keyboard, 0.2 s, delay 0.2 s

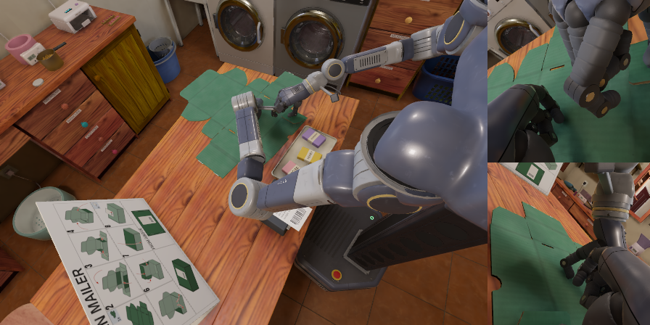R 74 703 590, -38 91 -13, -87 -41 -29, 30, tips 16 16 107, 16 78 108, 6 44 74, -10 40 66, -22 39 60. L -16 731 605, 0 100 0, -17 -1 -99, 30, tips 16 -15 107, 16 -78 107, 6 -43 74, -10 -40 66, -21 -39 60. Base. Camera 1550, -9 87 49, 99 10 0

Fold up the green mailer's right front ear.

R> a8 r16 w34 i1 l1 L> z3
